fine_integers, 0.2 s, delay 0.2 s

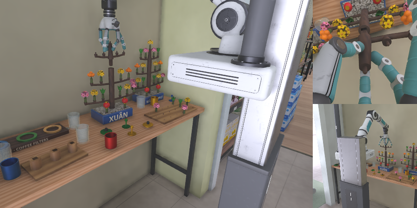R 679 -6 392, 0 0 -100, 97 26 0, 15, tips 0 -15 146, 89 -29 145, 9 12 147, -9 13 146, -89 -29 145. Base. Camera -183 727 500, 56 -75 -34, -79 -61 5
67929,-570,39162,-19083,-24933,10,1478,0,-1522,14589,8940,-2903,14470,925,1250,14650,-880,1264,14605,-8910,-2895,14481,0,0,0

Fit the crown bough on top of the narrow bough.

67883,-539,38130,-19171,-24870,11,0,0,1051,12798,8907,-2881,14487,-487,-839,13049,512,-631,13111,-8914,-2906,14475,-10,20,0
